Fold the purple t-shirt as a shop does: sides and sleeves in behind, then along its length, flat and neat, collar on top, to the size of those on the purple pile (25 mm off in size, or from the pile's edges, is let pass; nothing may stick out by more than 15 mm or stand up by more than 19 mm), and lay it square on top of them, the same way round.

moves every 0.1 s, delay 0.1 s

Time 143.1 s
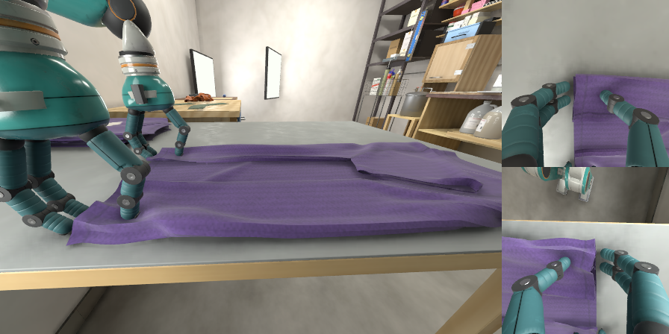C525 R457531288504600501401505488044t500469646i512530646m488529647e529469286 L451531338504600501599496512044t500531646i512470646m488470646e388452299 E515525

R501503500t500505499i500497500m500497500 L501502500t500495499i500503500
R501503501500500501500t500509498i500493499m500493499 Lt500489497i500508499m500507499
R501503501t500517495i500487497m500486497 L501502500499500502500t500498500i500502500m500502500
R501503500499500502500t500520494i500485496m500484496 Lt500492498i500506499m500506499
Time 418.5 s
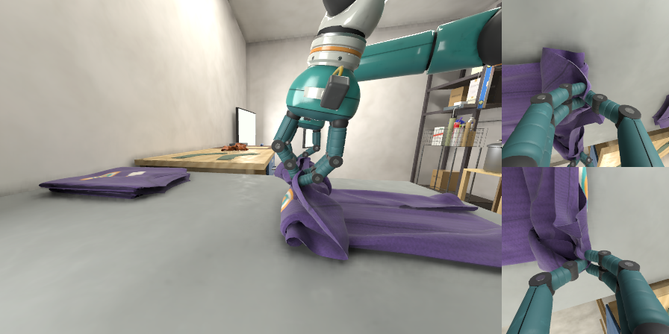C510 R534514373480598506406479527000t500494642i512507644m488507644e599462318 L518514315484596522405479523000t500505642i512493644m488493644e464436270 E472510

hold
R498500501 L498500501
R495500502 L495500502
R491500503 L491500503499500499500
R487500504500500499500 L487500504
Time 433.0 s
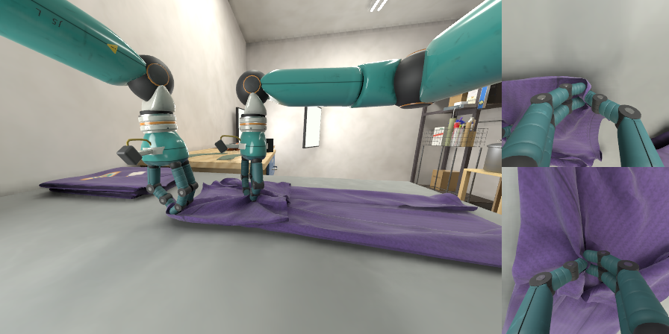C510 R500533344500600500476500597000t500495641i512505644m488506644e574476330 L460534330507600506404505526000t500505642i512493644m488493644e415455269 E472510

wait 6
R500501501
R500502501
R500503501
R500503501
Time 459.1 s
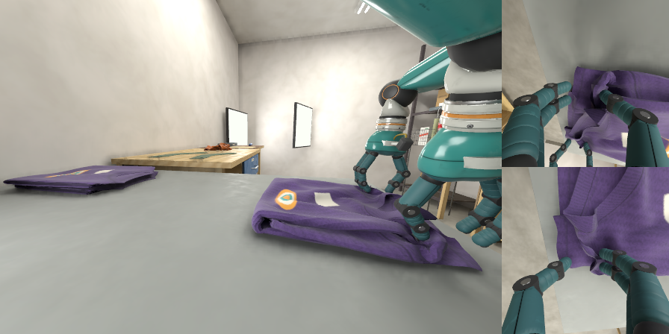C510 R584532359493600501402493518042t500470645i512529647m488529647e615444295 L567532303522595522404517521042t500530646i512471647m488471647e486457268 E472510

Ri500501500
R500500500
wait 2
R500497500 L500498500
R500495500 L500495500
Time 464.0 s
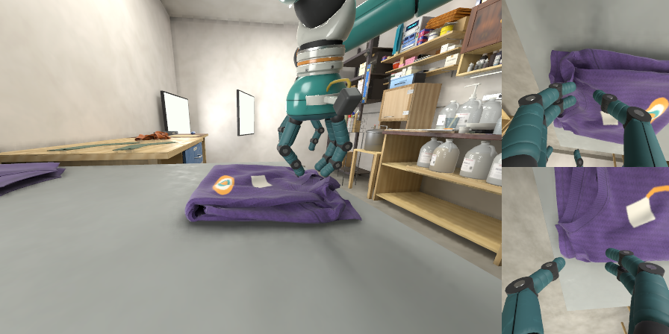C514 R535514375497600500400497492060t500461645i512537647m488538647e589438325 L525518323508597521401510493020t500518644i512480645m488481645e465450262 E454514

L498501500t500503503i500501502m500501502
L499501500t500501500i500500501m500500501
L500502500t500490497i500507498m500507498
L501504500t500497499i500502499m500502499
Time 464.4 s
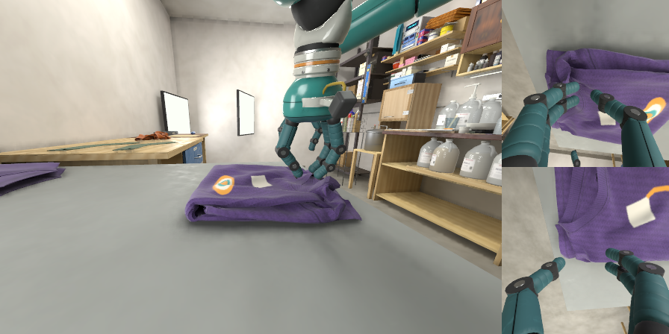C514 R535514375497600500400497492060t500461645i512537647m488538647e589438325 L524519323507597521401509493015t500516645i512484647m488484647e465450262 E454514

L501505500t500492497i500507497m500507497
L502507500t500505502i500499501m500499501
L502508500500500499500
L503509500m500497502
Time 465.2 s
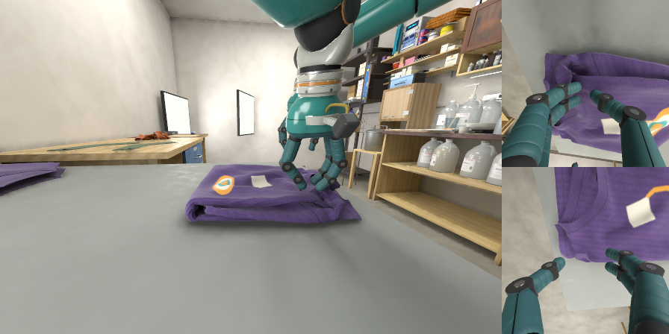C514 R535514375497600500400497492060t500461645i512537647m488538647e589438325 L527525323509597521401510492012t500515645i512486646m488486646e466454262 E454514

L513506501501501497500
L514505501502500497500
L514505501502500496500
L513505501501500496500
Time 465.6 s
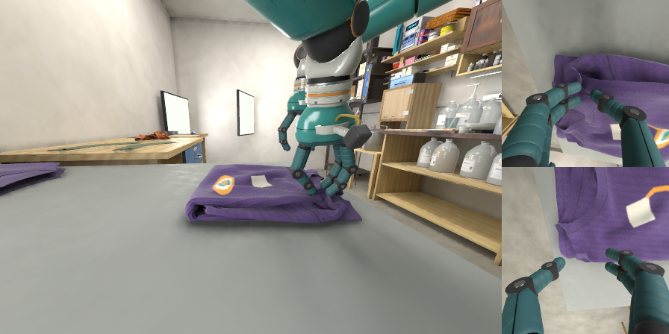C514 R535514375497600500400497492060t500461645i512537647m488538647e589438325 L533528324513596524401515493012t500515645i512486646m488486646e469457263 E454514

L512504501500500495500
L513504501500501495500
L513504501501501495500
L513503501501501495500
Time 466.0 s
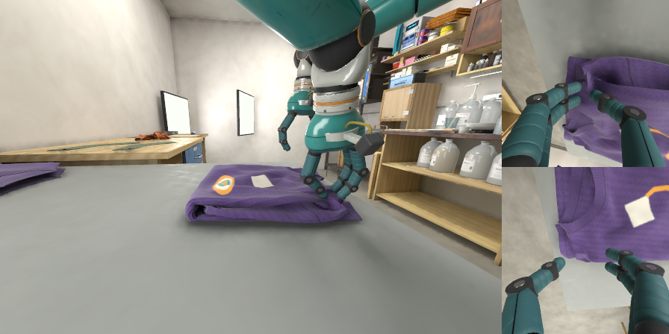C514 R535514375497600500400497492060t500461645i512537647m488538647e589438325 L538530324520595524403522494012t500515645i512486646m488486646e471460263 E454514

L513502501500500495500
L513502501500500495500
L513501501501501495500
L512499501501501495500
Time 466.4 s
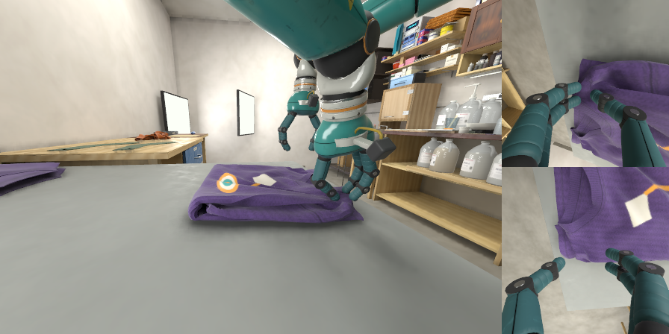C514 R535514375497600500400497492060t500461645i512537647m488538647e589438325 L544531325527593524404529495013t500516645i512486646m488486646e473463263 E454514

L511497501500500496500
L510493501500500497500
L507490500500501497500
L504487500500500499500
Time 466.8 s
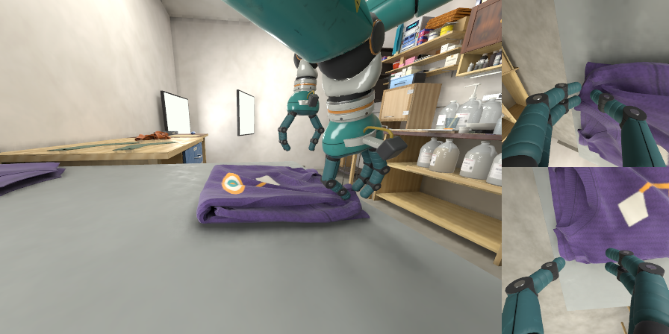C514 R535514375497600500400497492060t500461645i512537647m488538647e589438325 L548529325532592525406534496013t500516645i512486646m488486646e474463263 E454514

L501487500500500501500
L499487500500500503500
L497487500
L497488499500500502500
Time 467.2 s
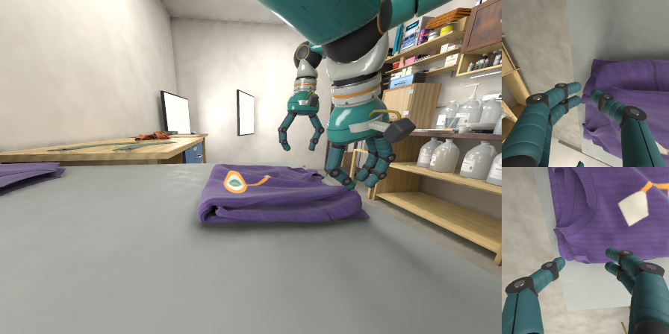C514 R535514375497600500400497492060t500461645i512537647m488538647e589438325 L549523325531592524406533496013t500516645i512486646m488486646e475459262 E454514

L496489498500500502500
L495490499
L494491499500499501500
L495493499
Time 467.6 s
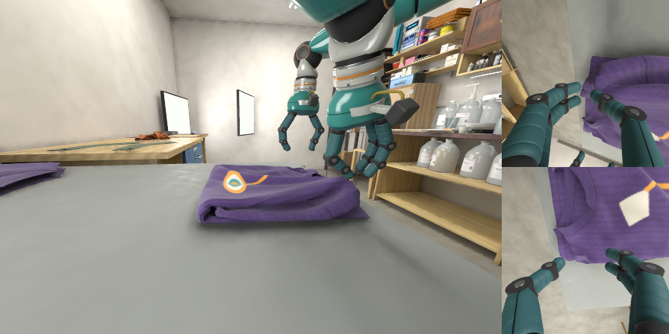C514 R535514375497600500400497492060t500461645i512537647m488538647e589438325 L547518325529593525405531496013t500516645i512486646m488486646e473456262 E454514

L496494499500500501500
L497496500
L498498500
hold
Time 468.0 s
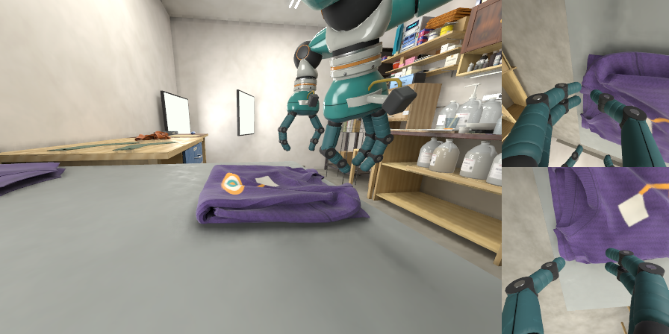C514 R535514375497600500400497492060t500461645i512537647m488538647e589438325 L545516324528593525405530495013t500516645i512486646m488486646e472454262 E454514

hold
hold
R500501501t500505500i500495500m500495500 L500500499500501501500t500508500i500491500m500491500
R499502501499499500500 L501500498501502501500t500513500i500486500m500486500
R499503501499498500500t500505500i500495500m500495500 L502500497502504502500
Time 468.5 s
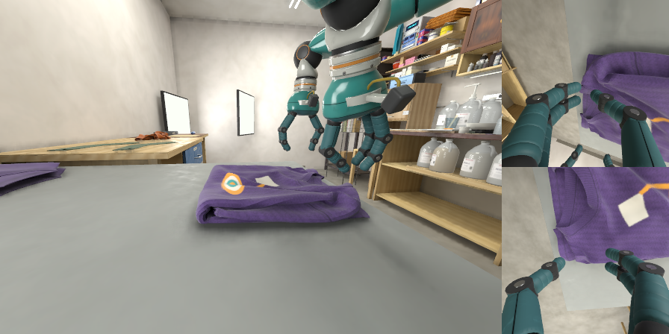C514 R535514375497600500400497492059t500462645i512537647m488537647e589438325 L545516324527593525404529496015t500517645i512485646m488485647e472454262 E454514

R500505502500497500500t500505500i500495500m500495500 L501501497503506503500
R500507503500496501500i500497499m500497499 L502502496504508504500
R499509504500495501500t500514497i500489498m500489498 L502503495506509505500
R499510503500495500500t500504499i500496499m500497499 L503504494506510505500
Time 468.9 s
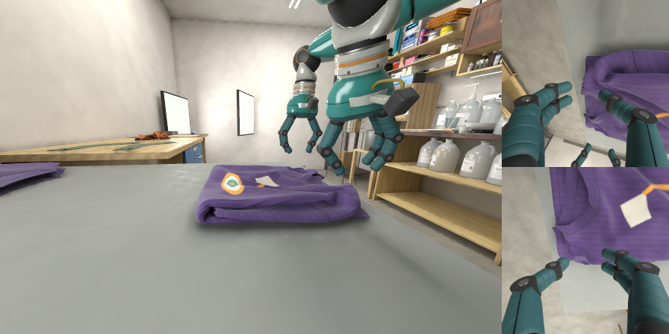C514 R534517376496600499401496487045t500469646i512530646m488530646e588440326 L546517322525593527403524507039t500529645i512472646m488472647e472453262 E454514

R499511503500495500500t500512497i500490498m500490498 L502505495506511505500
R499511503500495501500t500495501i500503501m500503501 L502506496506511505500
R500512502500495501500 L502507496506510505500
R500512501500495500500 L502509496505510505500
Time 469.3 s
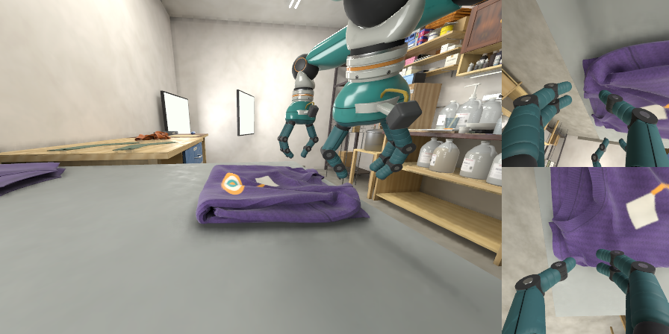C514 R534521377496600499402496480029t500477643i512523645m488524645e588442328 L547519321523592531404517522039t500529645i512472646m488472647e472452262 E454514

R500512501500495500500 L501510497506511505500
R500512501500496500500 L501511497506511505500
R500512501500496501500 L501511498506510504500
R500513500 L501513499505509504500
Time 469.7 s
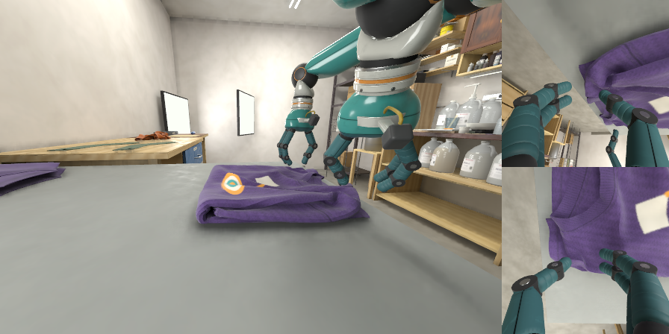C514 R534526378496600498404495473041t500471645i512528646m488528646e588445329 L547523319521591536408507538039t500529645i512472646m488472647e472452262 E454514

R500513500 L500514499503507503500
R500512500 L500515499
R500510500 L500515500501501501500
R500507500 L500512500
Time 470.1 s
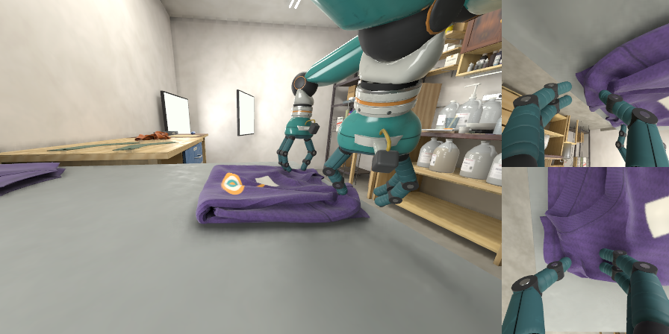C514 R534531378495600498404494471041t500470645i512528647m488529646e587447330 L547529319521590538412501547039t500529645i512472646m488472647e473454262 E454514

R500504500 L500507500
Rt500505499i500495499m500495499 L500503500t500496499i500503499m500503499
Rt500513497i500490498m500489498 L499501501t500497500i500503500m500503500
Rt500523492i500482495m500482495 L498500501t500495499i500504500m500504500
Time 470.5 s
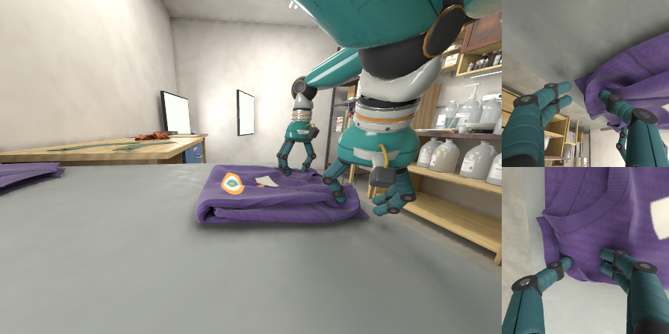C514 R534533378495600498404495471040t500471645i512528646m488528646e587448331 L547532319521590539412500547039t500528645i512472646m488473646e474455262 E454514

Rt500529488i500477492m500476492 L498500501t500487496i500510498m500510498
Rt500520492i500482494m500482494 L498500501t500499500i500501500m500501500
Rt500507500i500492499m500491499 L498500501t500492498i500506498m500507498
Rt500499503i500498502m500497501 L498500501t500503502i500500501m500499501
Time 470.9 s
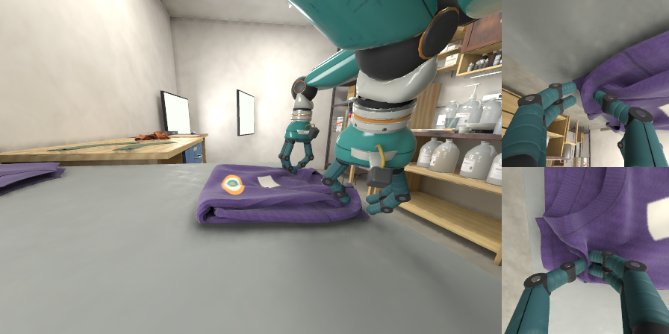C514 R534533378495600498404495471000t500493638i512510642m488511642e587448331 L546532320521590539412500547024t500520644i512479645m488479646e473456262 E454514

Rt500498503i500499501m500498501 L498500501t500497500i500503500m500503500
Rt500495503i500501501m500501501 L498500501t500502502i500499502m500500502
Rt500493504i500505502m500504502 L498500501t500497500i500502500m500503500
Rt500491504i500507503m500507503 L498500501t500487496i500510497m500510497
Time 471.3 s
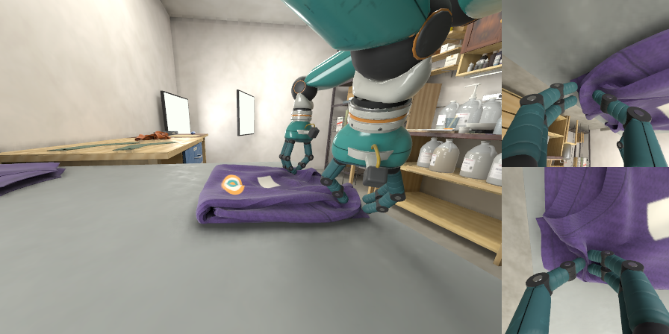C514 R534533378495600498404495471003t500491642i512510644m488511644e587448331 L546532320521590539412500547021t500519644i512480646m488481646e472456262 E454514

Rt500494503i500505502m500504502 L498500501t500498501i500504500m500503500
Rt500497501i500502501 L498500501t500496499i500504499m500504499
L499500501t500489495i500510497m500511497
Rt500506498i500496499m500496499 L499500501t500478488i500518493m500519492
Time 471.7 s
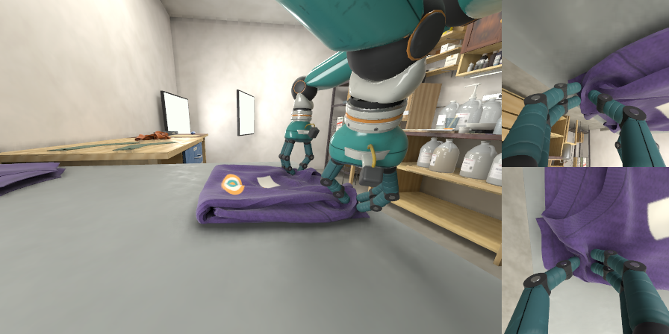C514 R534533378495600498404495471015t500483645i512516646m488515646e587448331 L545532320521590539412500547011t500513644i512485645m488486645e472456262 E454514

Rt500513495i500490497m500491497 L498500501t500478487i500518492m500519491
Rt500523489i500483493m500483493 L497500501t500481489i500517493m500517492
Rt500528483i500477489m500477489 L497500502t500481489i500516493m500517492
Rt500525484i500479489m500478489 Li500516492m500517492
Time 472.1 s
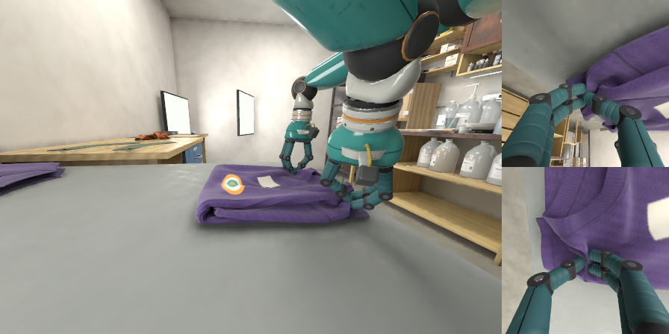C514 R534533378495600498404495471000t500492642i512509644m488510645e587448331 L544532321521590539412500547000t500503639i512494643m488494643e471456262 E454514

Lt500481488i500517491m500518491
Li500518491
Lt500480487m500518490
hold
Lm500519490
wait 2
R500498500 L500498500499499499500i500518491
R500495500500501499500 L499495500499498499500t500479487
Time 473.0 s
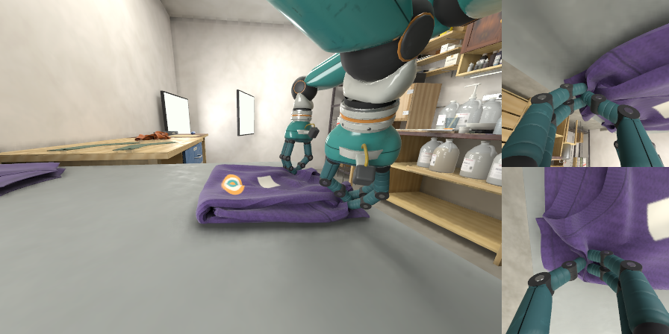C514 R534533378495600498404495471000t500492642i512510644m488509644e587448331 L544532321521590538412500547000t500503640i512494644m488496644e471456262 E454514

R498490500 L496490500498497499500
R497486500501501499500 L495486500497496499500i500519490
R496484500501502499500 L493483501496494499500t500479486m500520489
R494483500500502499500 L492483501496493499500
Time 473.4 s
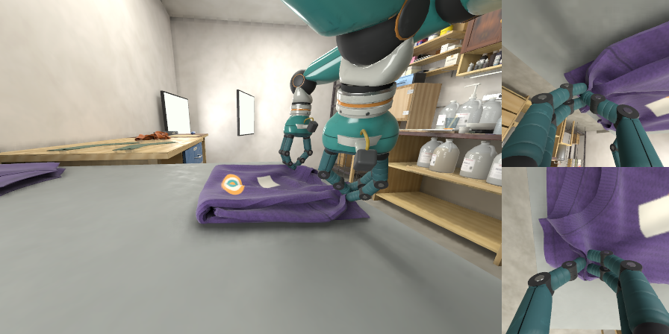C514 R533528378496600499404496473000t500492642i512510644m488509644e587447330 L542527321520591536410503543000t500502641i512494644m488495644e469454262 E454514

R492484500500502499500 L490484501496493500500
R491485501500503499500 L488486501496492500500
R489486500500503499500 L487487500496492501500
R487486500500503499500 L486487500496492501500i500520490
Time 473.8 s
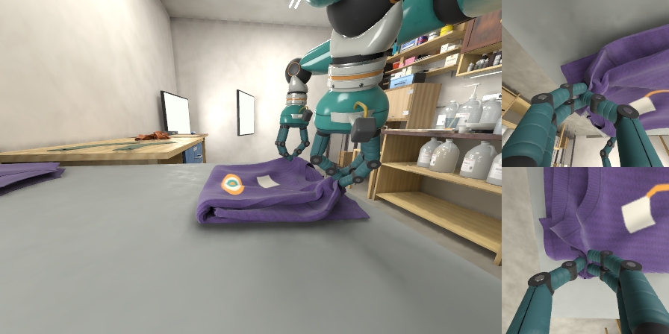C514 R530522378498600499403497476000t500492642i512510644m488509644e587447331 L537521321517593533405506532000t500502641i512494644m488496644e467450262 E454514

R486488500500503498500 L485489499495491501500
R484488500500503499500 L484490499495491501500
R484491500500503499500 L484492500496492501500t500478485
R486493500501502499500 L486494500497494501500i500520489
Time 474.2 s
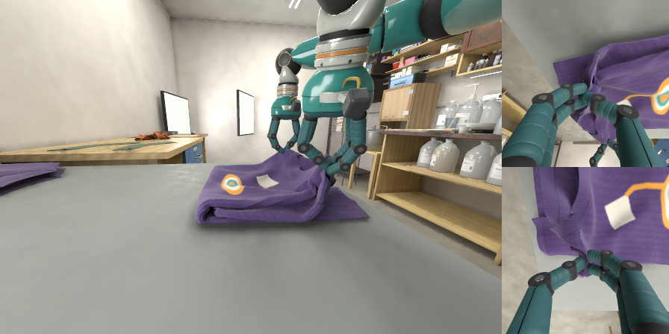C514 R523516378499600500402499481000t500492642i512510644m488509644e584453335 L530516321511595528402506518000t500502641i512494644m488496644e464446261 E454514

R489495500501502499500 L489496499498496501500
R493497499 L493497499499497501500
hold
R499500500
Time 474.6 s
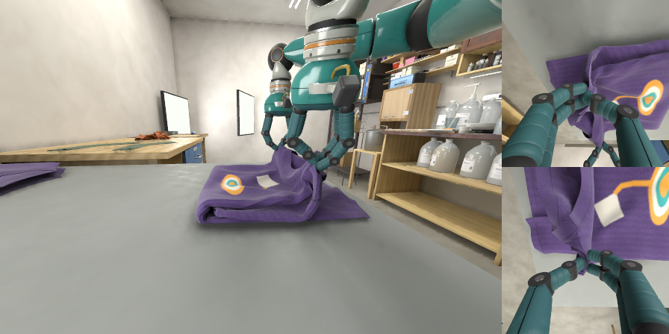C514 R520514378500600500401500483000t500492642i512510644m488509644e582456336 L527514320509596527401505513000t500502641i512494644m488497644e463445261 E454514

hold
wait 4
B501501500
B503504500
B508509500
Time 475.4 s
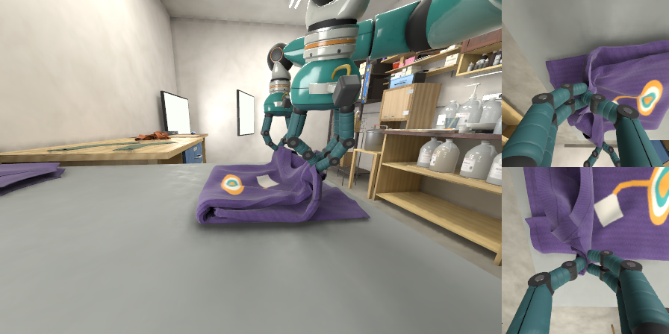C514 R519514378500600500401500483000t500492642i512510644m488509644e581456336 L527515320508596527401505513000t500502641i512494644m488497644e463445261 E454514

B515516500
B520523500
B525528500
B528532500
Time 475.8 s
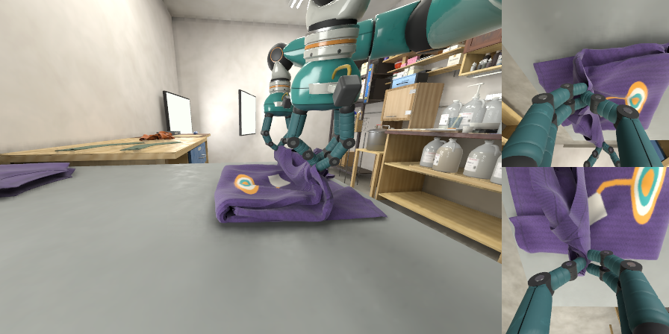C514 R519514378500600500401500483000t500492642i512510644m488509644e582456336 L527515320508596527401505513000t500502641i512494644m488497644e463445261 E454514

L499500500 B530534500
B531535500
B531534500
B529532500
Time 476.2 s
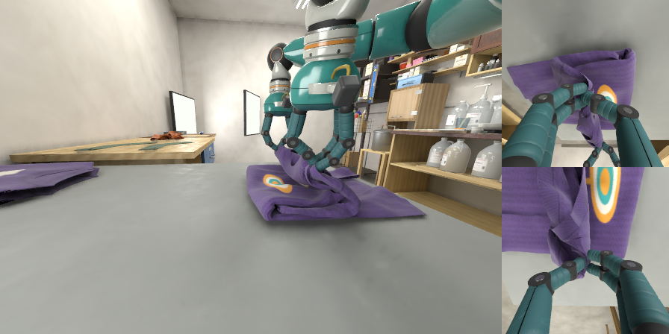C514 R519514378500600500401500483000t500492642i512510644m488509644e582456337 L527514320509596527401505513000t500502641i512494644m488497644e463445261 E454514

B526529500
B522525500
B517520500
B512514500
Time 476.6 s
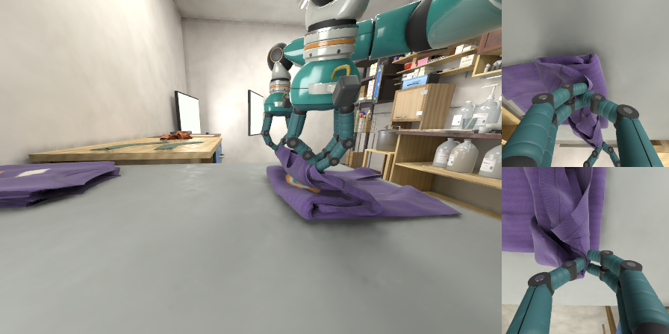C514 R519514378500600500401500483000t500492642i512510644m488509644e582456337 L527514320509596527401505513000t500502641i512494644m488497644e463445261 E454514

B506506500
hold
hold
hold
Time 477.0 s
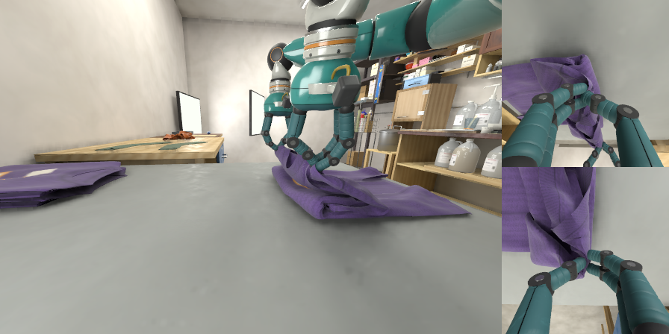C514 R519514378500600500401500483000t500492642i512510644m488509644e582456336 L527515320509596527401505513000t500502641i512494644m488497644e463445261 E454514

hold
hold
hold
hold
hold
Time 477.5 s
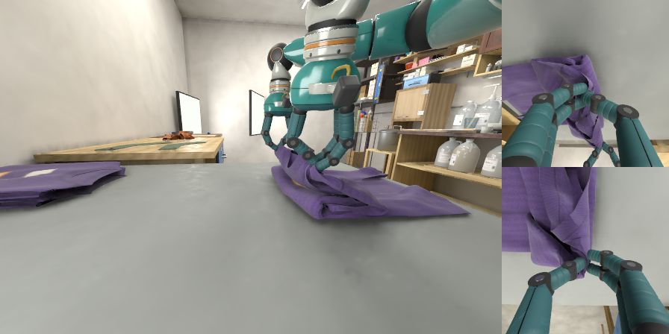C514 R519514378500600500401500483000t500492642i512510644m488509644e582456337 L527515320509596527401505513000t500502641i512494644m488497644e463445261 E454514

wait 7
R499500500 L499500500
R497499500 L497499500
R494498500 L494498500499499500500
R491497499500501499500 L492498499
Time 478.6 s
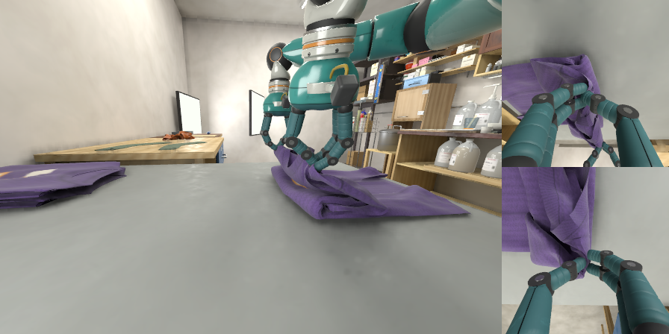C514 R518514378500600500401500483000t500492642i512510644m488509644e581457337 L525514320508596526401505513000t500502641i512494644m488497644e462445261 E454514

R488497499 L489497499499498499500
R486496500500502499500 L485496500498497499500
R483495500500502499500 L482496499498497499500
R480495499501502498500 L480495499498497499500
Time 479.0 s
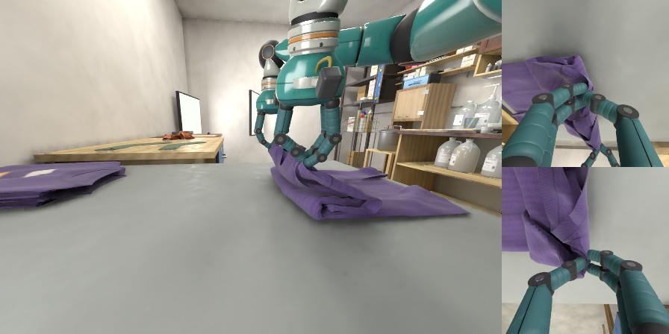C514 R513513377502600500401502485000t500492642i512510644m488509644e578461339 L520513320509596525401506510000t500502641i512494644m488497644e458444260 E454514

R476496498501502498500 L476495499497497499500
R473495499500502498500 L473495499497497499500
R471496499500503498500 L471495499497496499500
R470496498500503498500 L470496498496495499500
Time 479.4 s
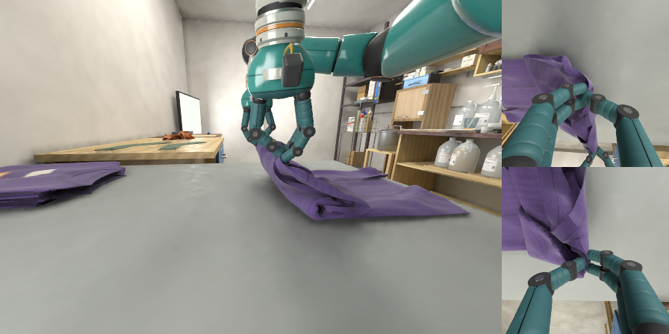C514 R501510377505600500401505489000t500492642i512510644m488508644e564468345 L508510319509597521400509504000t500502641i512494644m488497644e447443259 E454514

R471498498501503498500e471502507 L470497498496495499500
R470499498e473498505 L469499498497496499500
R469500498501502500500e473499504 L469500498497497498500
R469501498501503500500e473498503 L469500498497497498500
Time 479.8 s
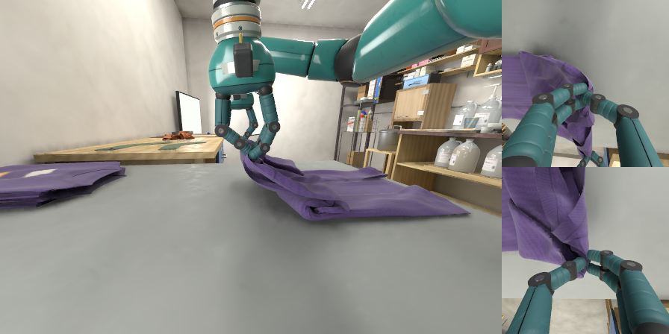C514 R489510376507600501400507493000t500492642i512510644m488508644e552469348 L495510318510598517401511497000t500502641i512494644m488497644e437443256 E454514

R470502498502503501500e473498503 L468501498498497498500
R470502497502502501500e473501502 L468502497498497498500
R470502497502502501500 L468502497498497498500
R469502498502502501500 L468502498498497498500
